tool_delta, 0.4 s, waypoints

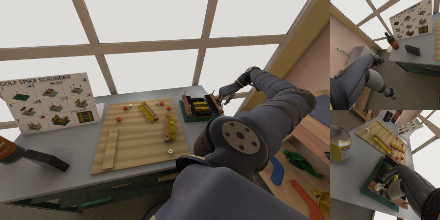R 373 479 547, 0 100 0, -100 0 -9, 24, tips 14 26 125, 24 65 126, 6 65 125, -10 43 56, -22 42 51. L -463 142 -108, 0 100 0, 79 0 -61, 96, tips 15 12 123, 21 -106 124, 4 -106 125, -13 -107 122, -28 -104 102. Base. Head -52 44. Camera 604, 0 70 71, 100 0 0

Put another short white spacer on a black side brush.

R476564464500500527507t501498499i500504499m500505500r500497508l500498505 L499500500 B500500500
